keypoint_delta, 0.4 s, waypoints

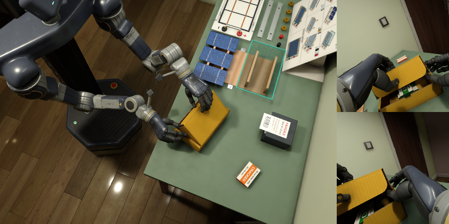R 53 1077 347, 93 34 -13, 3 -42 -91, 18, tips 16 29 125, 22 65 129, 4 58 124, -12 53 121, -28 55 109. L 116 1025 437, 22 86 -46, -66 48 58, 32, tips 16 -26 123, 21 -72 125, 4 -75 125, -12 -72 122, -27 -73 110. Base. Camera 1967, 0 93 38, 100 1 0

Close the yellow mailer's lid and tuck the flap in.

R500500500500508519501491482t499491500i499508497m500515501r500521500l500520500 L501498498501499499496504504t500498500i500502500m500501500r500502500l500501500 B500500500
